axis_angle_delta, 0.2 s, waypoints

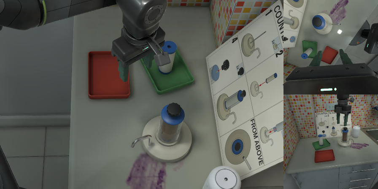R 518 -7 257, 0 1 -100, -99 -11 0, 59. Camera 181 -508 1122, 31 43 -85, 86 -50 6

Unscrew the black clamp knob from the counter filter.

position: 3.0 -4.5 -0.5; rotation: -0.05 -0.01 -1.00 9.5
